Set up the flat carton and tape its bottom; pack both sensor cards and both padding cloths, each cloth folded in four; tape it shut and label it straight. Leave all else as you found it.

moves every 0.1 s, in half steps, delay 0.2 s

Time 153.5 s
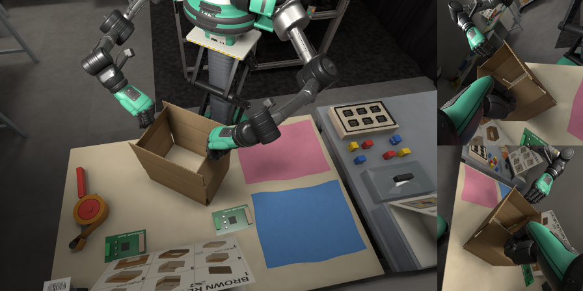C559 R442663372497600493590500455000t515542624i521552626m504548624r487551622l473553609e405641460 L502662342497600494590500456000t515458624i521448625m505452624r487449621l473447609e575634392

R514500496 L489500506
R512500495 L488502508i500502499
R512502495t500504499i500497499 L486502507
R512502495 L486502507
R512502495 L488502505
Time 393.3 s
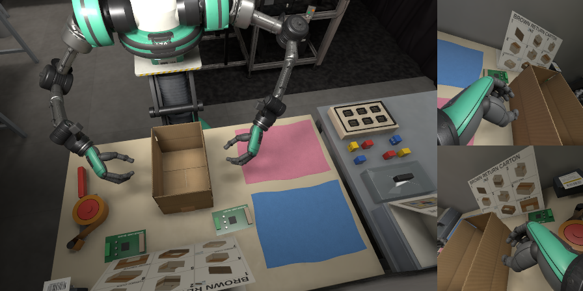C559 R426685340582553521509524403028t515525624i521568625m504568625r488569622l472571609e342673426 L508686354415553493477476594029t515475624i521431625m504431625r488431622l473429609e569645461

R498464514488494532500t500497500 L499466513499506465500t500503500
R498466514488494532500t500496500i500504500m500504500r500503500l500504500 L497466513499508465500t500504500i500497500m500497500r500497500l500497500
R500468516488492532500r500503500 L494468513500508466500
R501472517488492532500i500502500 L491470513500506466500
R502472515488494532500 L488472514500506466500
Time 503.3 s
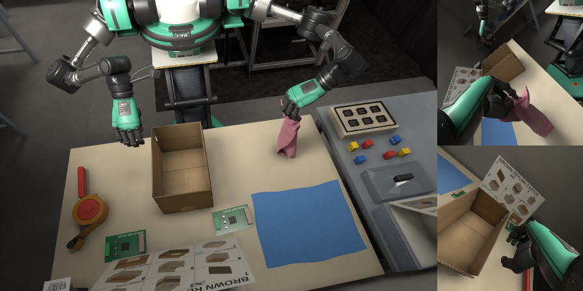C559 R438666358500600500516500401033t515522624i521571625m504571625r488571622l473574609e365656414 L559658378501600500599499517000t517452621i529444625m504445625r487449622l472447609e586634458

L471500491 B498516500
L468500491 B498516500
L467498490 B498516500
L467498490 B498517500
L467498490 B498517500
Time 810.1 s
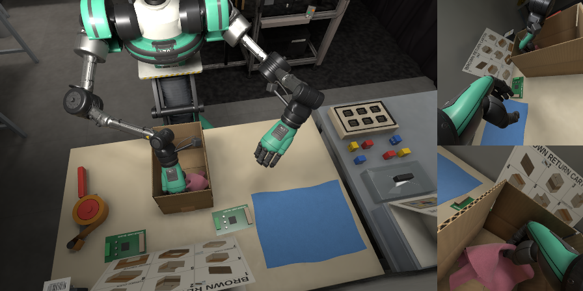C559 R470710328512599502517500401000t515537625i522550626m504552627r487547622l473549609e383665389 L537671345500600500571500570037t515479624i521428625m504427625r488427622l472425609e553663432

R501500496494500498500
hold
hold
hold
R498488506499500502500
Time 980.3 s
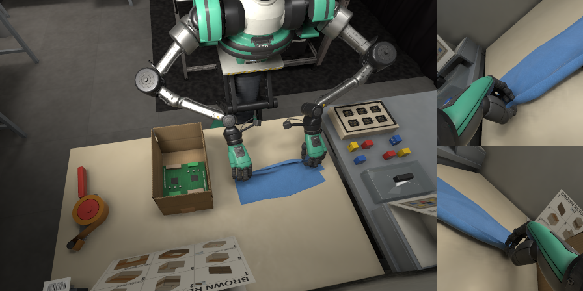C559 R526721348508596474530473408000t517545622i522559625m505558625r488553621l473556609e436668418 L589725366500600500471500596013t516466623i521439624m504436624r487438622l473436609e650657439

Lm500499501
Lt500498500i500497501r500505500l500505500
Lt501489498i500502500m500501500r500505500l500506500
Lt502482495i500506499m500503499
Lt502481494i500507498m500504499r500502500
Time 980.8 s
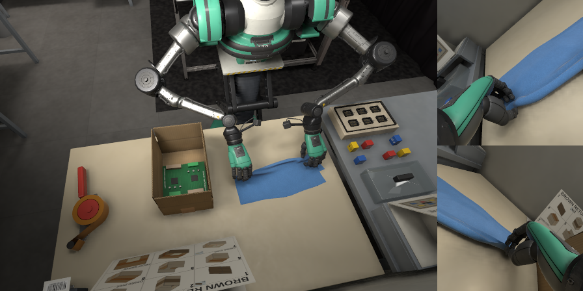C559 R526721348509596474530473408000t517545622i522559625m505558625r488553621l473556609e436668418 L588725366500600500471500596019t515471624i521438624m504436625r487437622l473434609e650657439

L500506503t502483493i500509497m500505499r500502500l500502500
Lt501488495i500507498r500502500
L500508503t502483492i499510496m500505498r500502500l500502500
Lt501484493i499511497r500502500
Lt502478489i499514495m501507498l500502500
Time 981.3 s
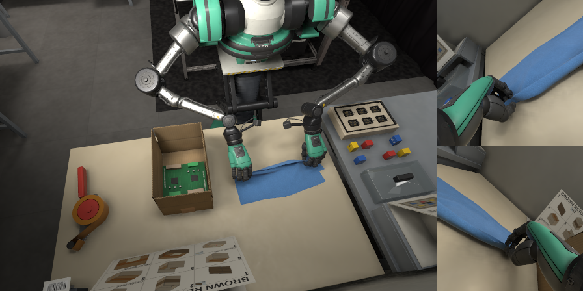C559 R526721348509596474530473408000t517545622i522559625m505558625r488553621l473556609e436668418 L589725366500600500471500596002t517457621i521441624m504439624r487441622l473439609e650657439

hold
Lt503473485i500517493m501509497r500502500
Li500518493l500501500
Lt503472484m500510496l500501500
L499508502i498519492r500501500
L499508502t503471484m500510496r500501500l500501500
Lr500502500l500501500
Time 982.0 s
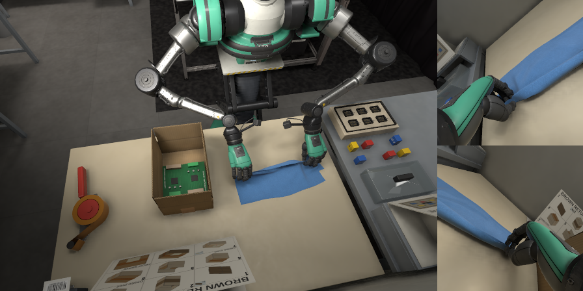C559 R526721349508596474530473408000t517545622i522559625m505558625r488553621l473556609e436668418 L589724366500600499471501596000t517456621i523442624m504440624r487444622l473442609e650657439

Li496519492m500511496l500502500
L502506501t502471483
hold
L503508503i498521491
R500500500499500502500
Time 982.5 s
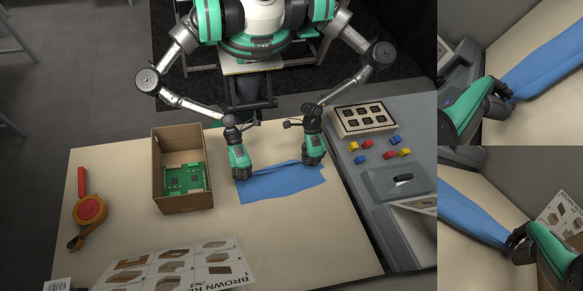C559 R526721348509596474530473408000t517545622i522559625m505558625r488553621l473556609e436668418 L588724366500600500471500596000t517456621i522441625m503441625r487446622l473444609e650657439

Lt503470483r500501500
Li494519492m501511496l500501500
hold
Li494520491m501511495
Li498522491r500501500l500501500
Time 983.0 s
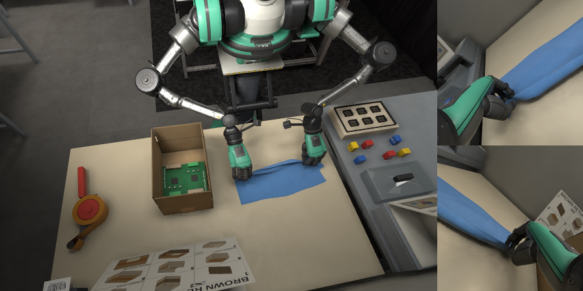C559 R526721348508596474530472409000t517545622i522559625m505558625r488553621l473556609e436668418 L588724366500600500471500596000t517455621i523442625m503442625r487446622l473444609e650657439

hold
hold
Lt504469482i498522490
Lm501510496r500501500
hold
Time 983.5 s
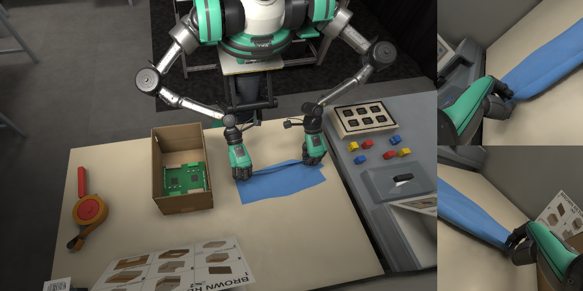C559 R526721349508596474530472409000t517545622i522559625m505558625r488553621l473556609e436668418 L589724366500600499471501596000t517456622i523442625m504443624r487447622l473446609e650657439

Li497522490l500501500
Lm501511495
Li498523490
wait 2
R500498497507502501500 L502498504495500496500
R501496496514504502500 L502486504490500494500t504468481
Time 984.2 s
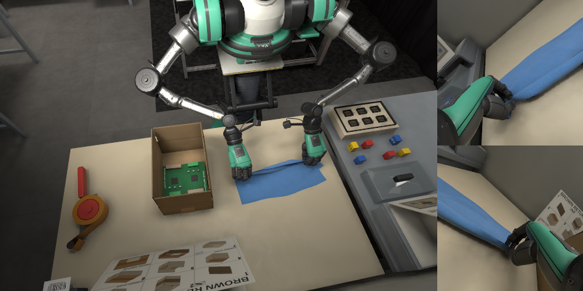C559 R526721348508596474530472409000t517545622i522559625m505558625r488553621l473556609e436668418 L588724366500600499471501596000t516455622i519442626m504444625r487448622l473446609e650657439

R502490494520504504500 L500470503485500495500r500501500
R502480494522504506500 L502456501485500495500
R501466493519502506500 L500450497494500498500
R502456491515500505500 L499450492504500501500
R502448489512498505500 L501450487510500504500
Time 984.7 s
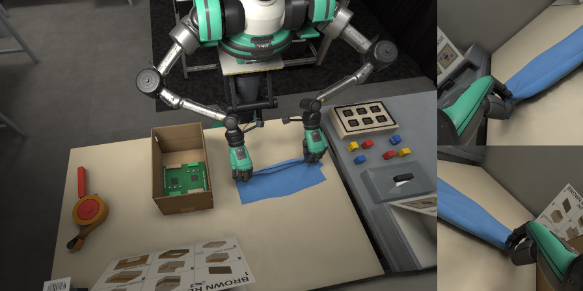C559 R526719348505599486528485405000t517545622i522559625m505558625r488553621l473556609e439666414 L589719367503599490472510595000t516455622i519441626m504444625r487449622l473446609e651656441

R503446484510498504500 L503450487512498505500e499474489
R504448483509498502500 L503452484509498502500e499472486
R503452481507498501500 L503454484507498501500
R504456480504498501500 L502456486504498501500
R503456476503498503500 L500456484504496501500
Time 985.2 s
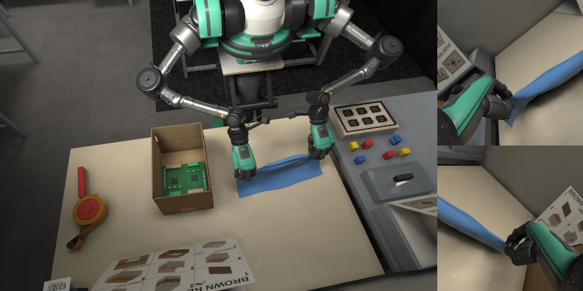C559 R526706345502600496529496404000t517545622i522559625m505558625r488553621l473556609e441661409 L589706364501600497471504596000t516455622i519441626m504444625r487449622l473446609e651650439

R504456474502496501500e513478482 L502458483
R505458473503494500500 L503458481502496501500
R505458473503494500500 L502458483502494501500
R505460473502494501500 L502460483502494501500
R506460471500494500500 L502460483500494500500
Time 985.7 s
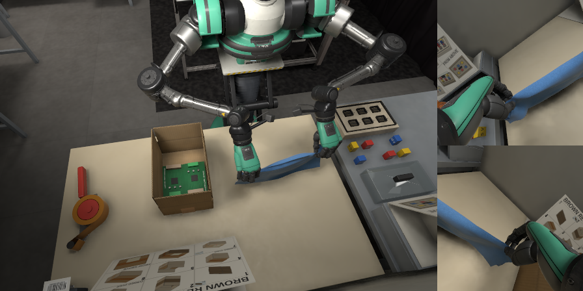C559 R527695339501600500532499405000t517545622i522559625m505558625r488553621l473556609e445657404 L590695360501600500468500595000t516455622i519441626m504444625r487449622l473446609e650646436

R506460468500494500500 L503460481500494500500
R506460468500494500500 L502462483500494500500
R506464468498494499500 L502464483500492500500
R506468471498494499500 L500468484500492500500e489482485
R507472474500494500500 L499472486500494500500
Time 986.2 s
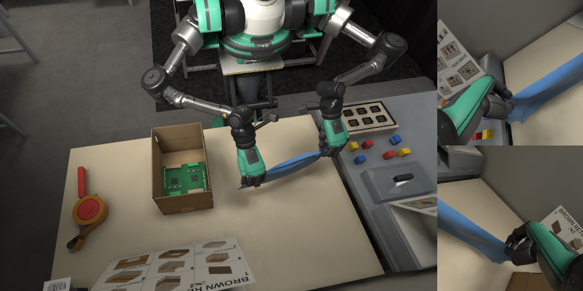C559 R529685331500600501537501407000t517545622i522559625m505558625r488553621l473556609e450653400 L590685355500600501463499593000t516455622i519441626m504444625r487449622l473446609e648643432

R506478481499496502500 L501478490498496499500
R503486487 L500486494498496499500
R501492493498498499500 L500492497500498500500
hold
hold
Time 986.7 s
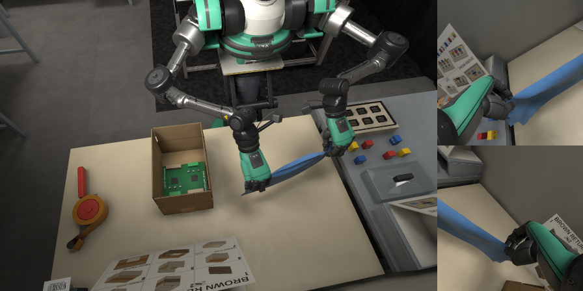C559 R530679325500600500541500409000t517545622i522559625m505558625r488553621l473556609e454650397 L590679352500600500458500591000t516455622i519441626m504444625r487449622l473446609e645640429

hold
hold
hold
hold
R500500500502500501500
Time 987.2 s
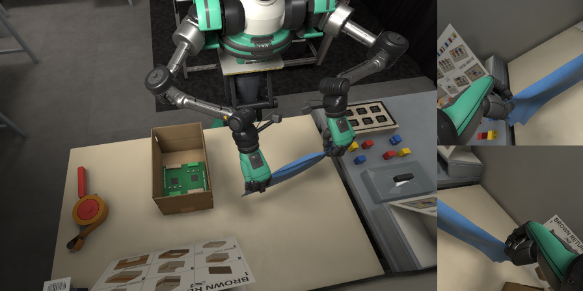C559 R530678324501600500542499409000t517545622i522559625m505558625r488553621l473556609e454650397 L590678352500600501458499591000t516455622i519441626m504444625r487449622l473446609e645640429

hold
hold
hold
hold
R502498494500502500500 L504500490
